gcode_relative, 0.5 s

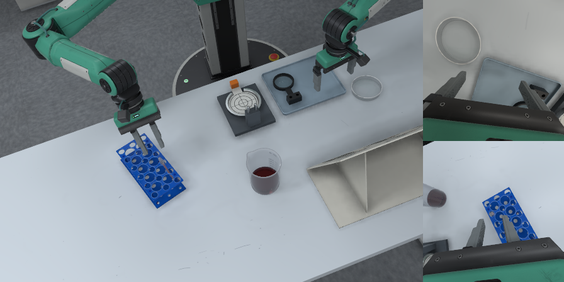R 684 -360 896, 46 15 -88, 7 -99 -13, 36. L 550 202 805, 0 0 -100, 26 -97 0, 110. Camera 1474 -258 1962, -58 4 -82, 24 96 -12

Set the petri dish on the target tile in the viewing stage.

T1 G91 G1 X0.0 Y0.3 Z0.1
T2 G91 G1 X28.7 Y82.5 Z-3.4 A-0.2 B0.0 C2.7 S110.0
